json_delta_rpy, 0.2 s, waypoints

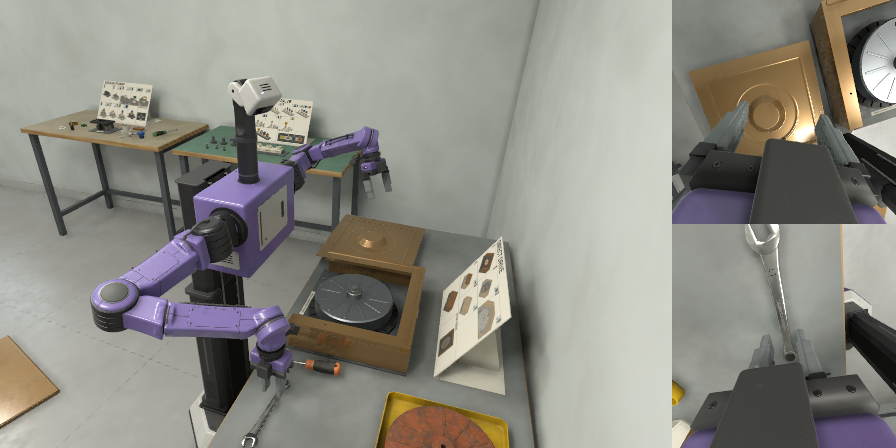R 315 -398 50, 0 0 -100, -100 6 0, 32. L 376 407 275, 34 -16 -93, -43 -90 0, 94. Base. Camera 689 -1083 941, -27 84 -47, 94 33 3

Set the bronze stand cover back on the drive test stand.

{"right": {"position": {"x": 1.9, "y": -0.6, "z": 35.2}, "rotation": {"roll": -0.2, "pitch": 0.2, "yaw": 0.1}, "grip": 0.77}, "left": {"position": {"x": -0.2, "y": 0.3, "z": 0.2}}}
